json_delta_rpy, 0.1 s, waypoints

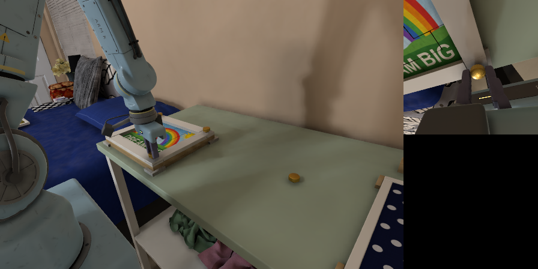R 363 121 57, 0 0 -100, -14 -99 0, 23. Base. Camera 106 -381 341, 60 67 -42, 71 -70 -10

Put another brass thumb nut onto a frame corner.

{"arm": {"position": {"x": 2.2, "y": -1.4, "z": 0.0}, "rotation": {"roll": -0.1, "pitch": 0.0, "yaw": -15.8}, "grip": 0.26}, "base": {"forward": -0.3, "left": 0.0, "turn_left": 0.0}}
